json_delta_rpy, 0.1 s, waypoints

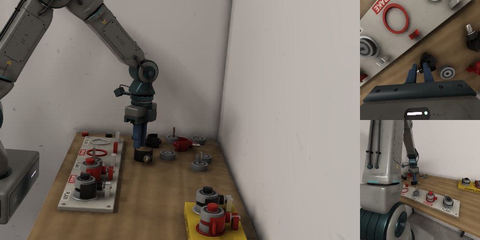R 474 190 59, 1 1 -100, 49 87 1, 16. Camera 534 -1403 543, 4 97 -24, 100 -2 8

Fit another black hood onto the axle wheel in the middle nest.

{"arm": {"position": {"x": 2.0, "y": 1.6, "z": -22.3}, "rotation": {"roll": 0.0, "pitch": -0.1, "yaw": 0.0}}}
